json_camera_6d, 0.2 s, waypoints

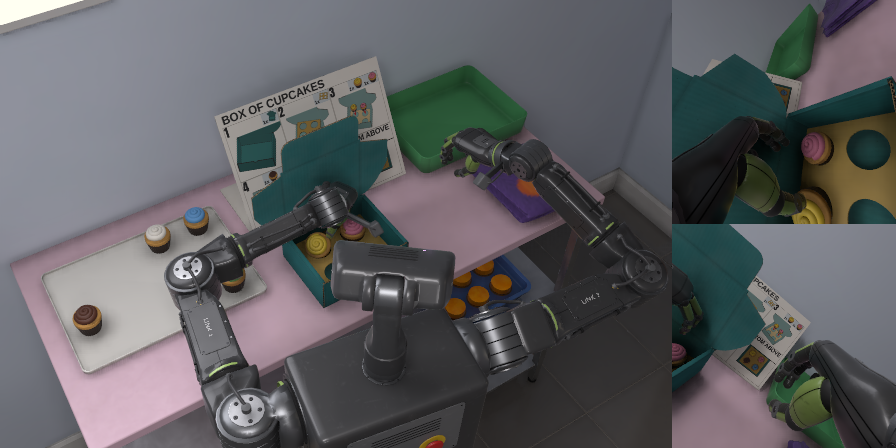R 253 -127 1761, -26 37 89, -57 -80 17, 22, tips 15 28 125, 24 65 125, 6 65 126, -10 40 66, -21 39 59. L 3 -11 1795, -18 48 86, -39 77 -51, 65, tips 15 -7 125, 24 -86 126, 6 -87 126, -10 -41 65, -22 -39 59. Base. Camera 1422, -1 -68 -74
{"right": {"position": [0.253, -0.127, 1.761], "rotation": [-0.779, 0.465, -0.421, -0.571, -0.804, 0.167], "gripper": 0.022, "thumb": [0.015, 0.028, 0.125], "index": [0.024, 0.065, 0.125], "middle": [0.006, 0.065, 0.126], "ring": [-0.010, 0.040, 0.066], "little": [-0.021, 0.039, 0.059]}, "left": {"position": [0.003, -0.011, 1.795], "rotation": [0.905, 0.423, -0.050, -0.387, 0.767, -0.512], "gripper": 0.065, "thumb": [0.015, -0.007, 0.125], "index": [0.024, -0.086, 0.126], "middle": [0.006, -0.087, 0.126], "ring": [-0.010, -0.041, 0.065], "little": [-0.022, -0.039, 0.059]}, "base": [0.000, 0.000, 0.000]}

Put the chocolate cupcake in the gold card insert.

{"right": {"position": [0.252, -0.127, 1.760], "rotation": [-0.779, 0.466, -0.419, -0.571, -0.804, 0.168], "gripper": 0.022, "thumb": [0.015, 0.028, 0.125], "index": [0.024, 0.065, 0.125], "middle": [0.006, 0.065, 0.126], "ring": [-0.010, 0.040, 0.066], "little": [-0.021, 0.039, 0.059]}, "left": {"position": [-0.041, 0.004, 1.757], "rotation": [0.900, 0.431, -0.064, -0.399, 0.755, -0.520], "gripper": 0.064, "thumb": [0.015, -0.006, 0.125], "index": [0.024, -0.086, 0.126], "middle": [0.006, -0.087, 0.126], "ring": [-0.010, -0.041, 0.066], "little": [-0.021, -0.039, 0.059]}, "base": [0.000, 0.000, 0.000]}
